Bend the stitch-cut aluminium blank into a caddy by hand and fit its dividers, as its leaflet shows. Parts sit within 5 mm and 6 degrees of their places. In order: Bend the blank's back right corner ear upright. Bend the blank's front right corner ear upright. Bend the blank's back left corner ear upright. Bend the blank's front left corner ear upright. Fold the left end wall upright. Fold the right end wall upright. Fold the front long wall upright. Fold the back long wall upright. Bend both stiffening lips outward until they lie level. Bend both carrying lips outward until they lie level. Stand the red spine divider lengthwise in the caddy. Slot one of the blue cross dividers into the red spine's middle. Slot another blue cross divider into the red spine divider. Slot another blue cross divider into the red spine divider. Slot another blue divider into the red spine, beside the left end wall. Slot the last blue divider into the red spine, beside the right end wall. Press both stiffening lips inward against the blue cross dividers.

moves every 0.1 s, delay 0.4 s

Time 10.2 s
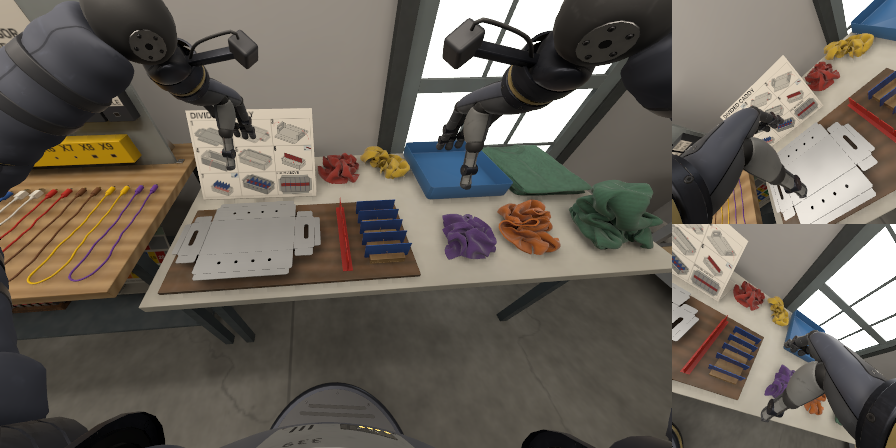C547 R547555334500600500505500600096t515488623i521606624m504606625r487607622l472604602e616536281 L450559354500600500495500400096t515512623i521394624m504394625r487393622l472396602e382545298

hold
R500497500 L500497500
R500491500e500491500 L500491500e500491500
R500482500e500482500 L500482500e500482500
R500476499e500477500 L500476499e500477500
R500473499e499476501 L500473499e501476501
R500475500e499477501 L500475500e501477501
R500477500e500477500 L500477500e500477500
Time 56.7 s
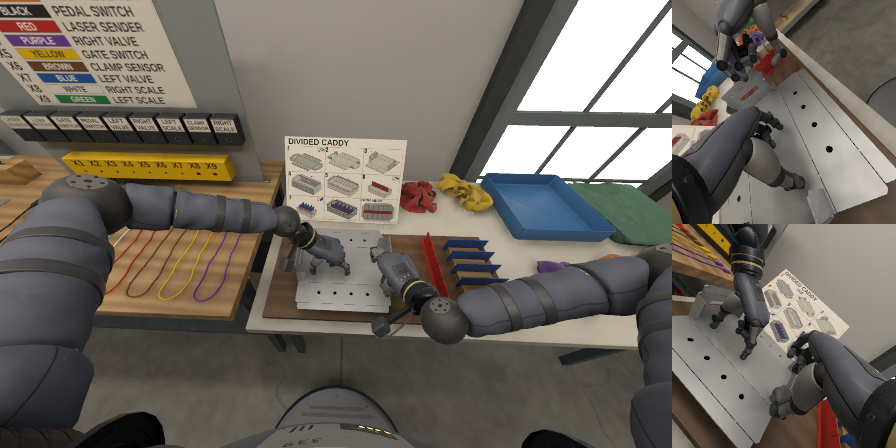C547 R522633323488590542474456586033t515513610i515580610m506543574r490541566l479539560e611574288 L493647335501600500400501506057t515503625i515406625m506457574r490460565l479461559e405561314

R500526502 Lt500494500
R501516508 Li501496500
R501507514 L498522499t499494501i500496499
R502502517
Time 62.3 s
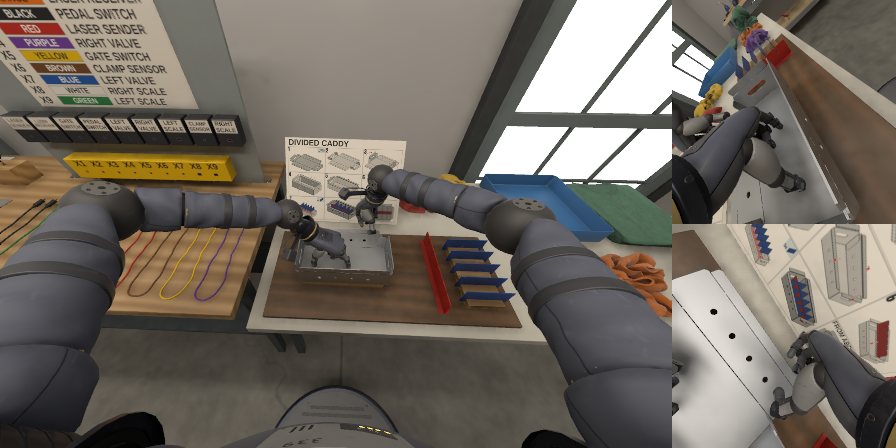C547 R523648375511591461474541587033t515514609i515580610m506543574r490541566l479539560e572573313 L494647343501600501400501506060t516505624i515403626m506457574r490460566l479461560e407564316

R500495495 Lm500500497r500500497l501499497
R501488499 L496521499499500501500t500489502i501509502m500500497r500500497
R500482500 Li500509501m500500497r500500497l500500498
R499480499 Lt499485501i500513501m500500497r500500497l500500498
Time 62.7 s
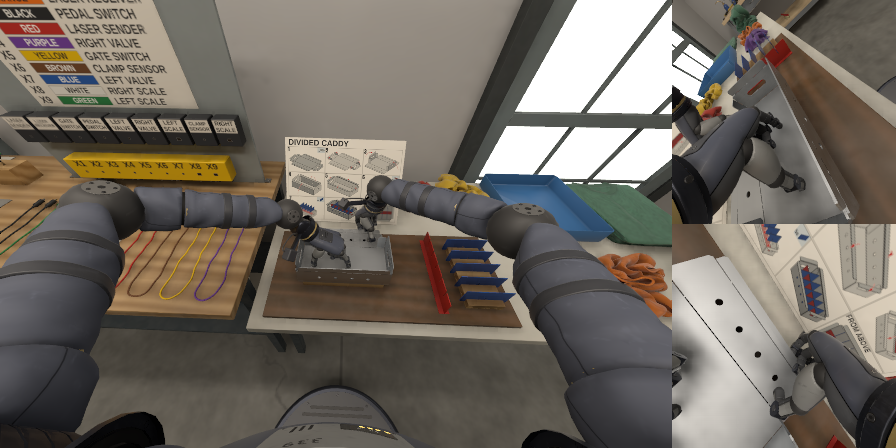C547 R522652371511592462474540588033t515514609i515580610m506543574r490541566l479539560e574574312 L493647343500600501400500506061t516505624i515402625m506457574r490460566l479461559e407564316

R499481498i501495499e506486501 Lt499483501i500514501m500500497r500500497l500500498
R499482496 Lt499484502m500500497r500500497l500499498
R499482494i501493498 Lt500486502i501511502m500500497l500499498
R499484492 Lt499489502i500509502m500500497r500499498l500499498
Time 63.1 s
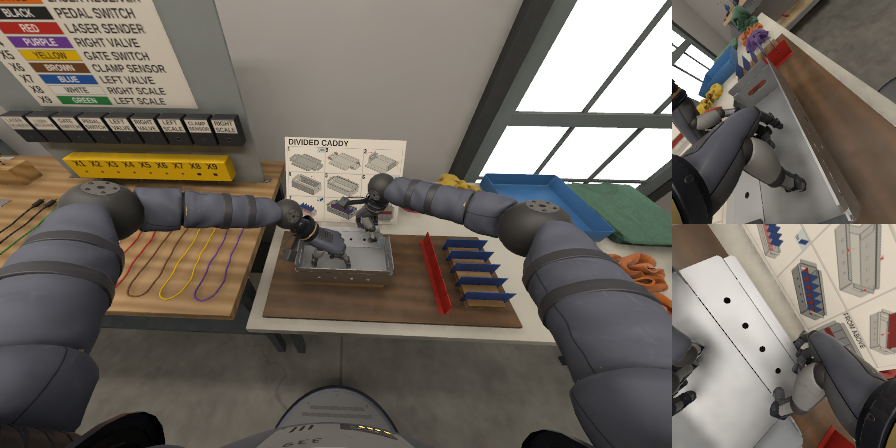C547 R522647368512591461474541588035t515514609i515584611m506543574r490541566l479539560e577572311 L494647343501600501400501506061t516506624i515403626m506456569r490460562l479460556e407564315

R499485490i501491497 Lt499491501i500506501m500499498
R499487488 Lt499492501m500499500r499498500
R500490487i501490497 Lt499490501i500508501m500500501l500500501
R499493488 Lt499491501i500507501
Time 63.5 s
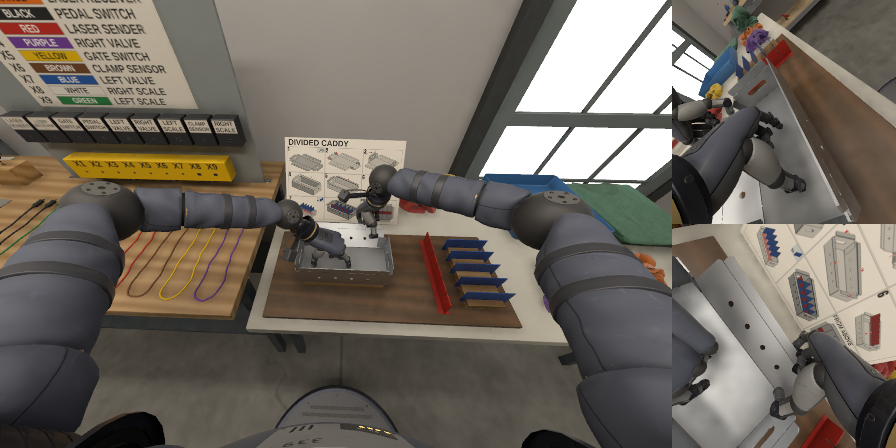C547 R522640365512591461474541588035t515514609i515585612m506543574r490541566l479539560e581567310 L494647343501600501400501506061t516506624i515403625m506456566r490460559l479460553e407564316

R499496489i501490497 Lt499492501i500505501m500500502r500500501
R499498490 Lt499493501i500504501m500500502r500501502l501501502
R500499490i501490497 Lt499494501i500503501m500500503r500501502
R500500491 Lt499495501m500500503r500501503l501501503
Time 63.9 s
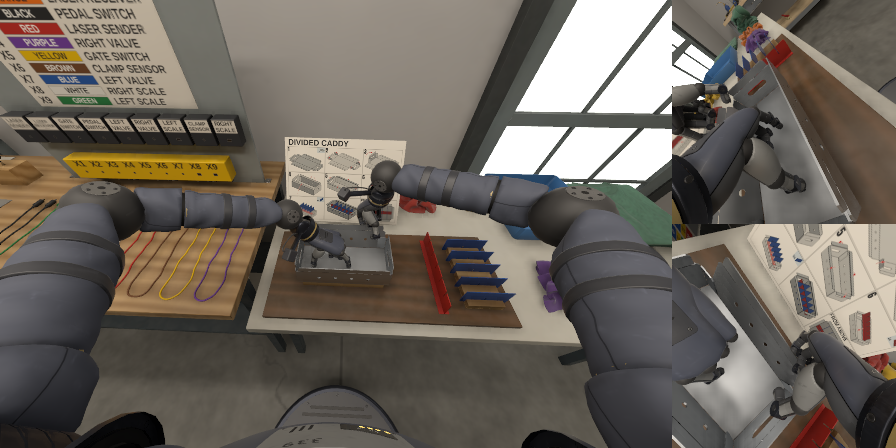C547 R522634360512592461474540588034t515514609i515583611m506543574r490541566l479539560e585564309 L494647343501600501400501506062t516506624i515403625m506456565r490458558l478459552e407564315

R500502494i501490498 Lm500500503
Lt499496501i500502500m500500503r500500503l500500502
R500503499i501490499 L496521499m500500503l500500502
Lt499496501r500500502
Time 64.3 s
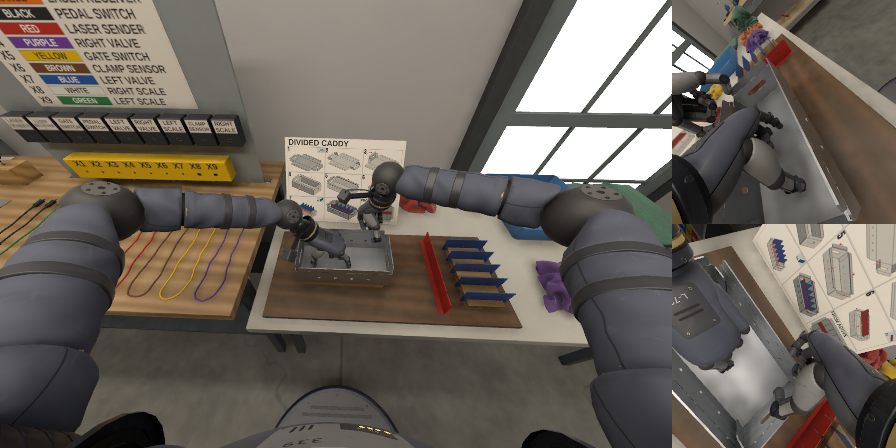C547 R521632355511592462475540588033t515514609i515581610m506543574r490541566l479539560e588563308 L494647343501600501400501506062t516506624i515402625m506456567r490459560l479460554e407564315

hold
Lm500500501
Ll500500501
Ri501489498 Lt499496501r500500501
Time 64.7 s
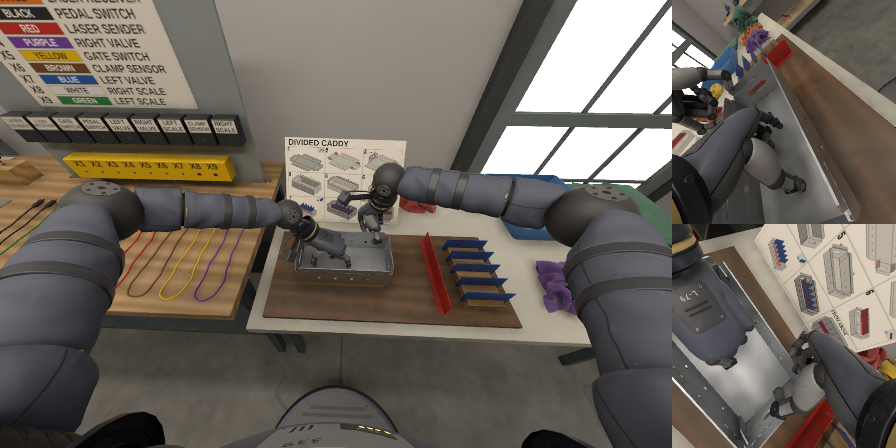C547 R521631354511592462475540588033t515514609i515581610m506543574r490541566l479539560e589562307 L494647343501600501400501506062t516506624i515403625m506456571r490459563l479460557e407564315

R500504499
Lm500500501
R500504500t500498503i501490502 L495518498
R500503503 L495501499t499497501i500500501
R500501506i501491502 L496482499t499498501i500500501m500500501r500500501l501500501
R500493507i501496502e497492502 L499463500t500501500i500500501e492475498
R500483506i500504501e497492502 L500453499e493469497
R501479504i499509500e500489500 L500453498e493471496
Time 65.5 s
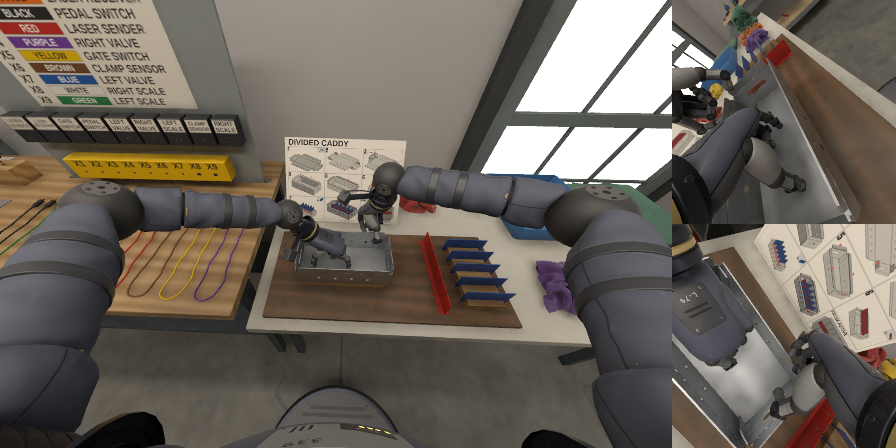C547 R521631354511592462474540588033t515513611i515579612m506543574r490541566l479539560e589562307 L493647342500600500400500506061t516505624i515401625m506456573r490459565l478461559e407564315

R501480502i499509500 L500457500t500501500
R500488502i499506500 L500474501
R500497501
L500500500
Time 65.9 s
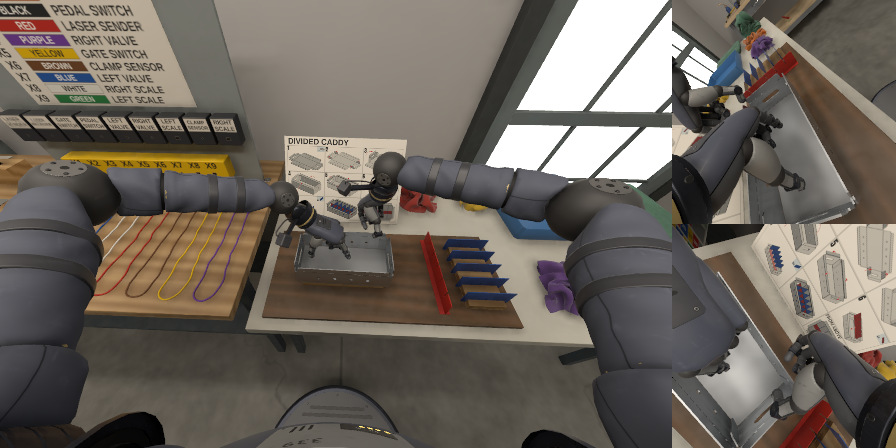C547 R521626356511591461474540588032t515512612i516574614m506543574r490541566l479539560e588560307 L493631342500600500400500506061t515505625i515401626m506456574r490459566l479461560e404555314

hold
hold
hold
hold
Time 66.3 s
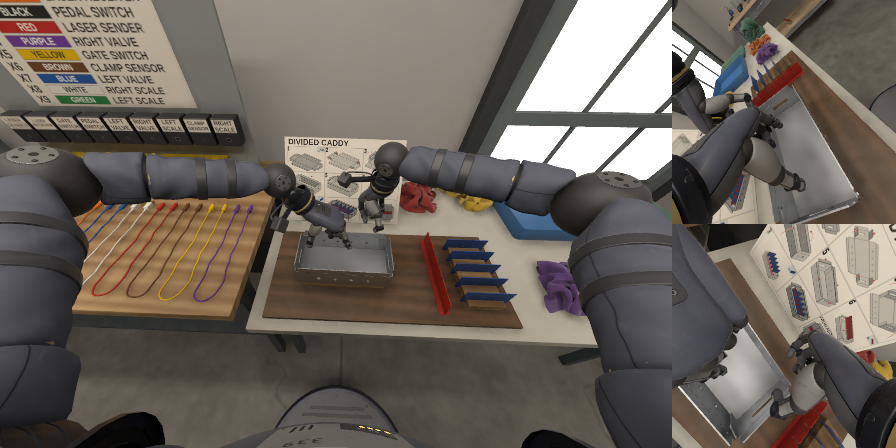C547 R522622357511591461474540588036t515512612i515582613m506543574r490541566l479539560e588557307 L493622342500600500400500506062t515505625i515401626m506456574r490459566l479461560e402549312

hold
R500501499
hold
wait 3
Lt500501499i500498499
